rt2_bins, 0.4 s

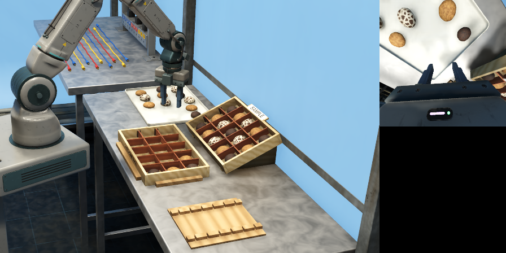R 549 -49 933, 1 0 -100, 42 -91 0, 48. Base. Camera -678 -1529 1706, 61 68 -41, 76 -65 4

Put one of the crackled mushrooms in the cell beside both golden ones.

0 166 191 124 128 128 128 144 128 128 128
